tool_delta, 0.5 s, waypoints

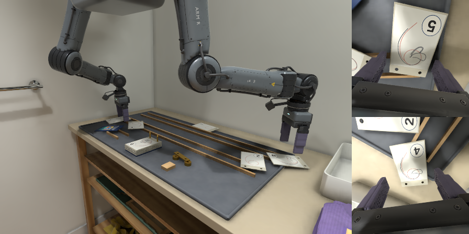R 408 291 683, -1 100 0, 6 0 100, 94. L -298 342 1161, 6 100 5, -53 -1 85, 94. Base. Camera 372, 0 28 96, 100 -1 0

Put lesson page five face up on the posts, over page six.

R500500500 L500500500501501500477 B500500500
